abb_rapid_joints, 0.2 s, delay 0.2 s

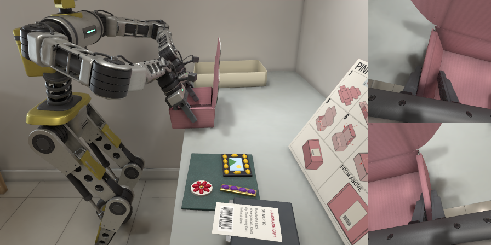R joints 76 36 -98 114 43 -77 86, 466 -108 821, 50 -1 -87, 0 -100 0, 9. L joints 78 35 -100 113 43 -76 87, 470 105 820, 50 1 -87, 1 -100 0, 34. Torso joints 366. Base. Camera 511 -977 1230, -8 89 -44, 100 6 -6
T_ROB_R: MoveAbsJ [75.9,36.1,-97.5,113.6,42.9,-76.9,86.0], vmax, fine, tool0;
T_ROB_R: g_MoveTo 8.7;
T_ROB_L: MoveAbsJ [77.6,35.1,-99.5,112.6,43.4,-75.9,87.5], vmax, fine, tool0;
T_ROB_L: g_MoveTo 34.2;
Set_torso [366.3];
Set_base [0.0,0.0,0.0];

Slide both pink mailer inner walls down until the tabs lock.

T_ROB_R: MoveAbsJ [76.0,36.2,-97.5,114.0,42.6,-76.5,86.0], vmax, fine, tool0;
T_ROB_R: g_MoveTo 4.3;
T_ROB_L: MoveAbsJ [78.7,36.6,-100.7,113.2,44.0,-74.5,87.5], vmax, fine, tool0;
T_ROB_L: g_MoveTo 17.5;
Set_base [0.1,0.0,0.0];
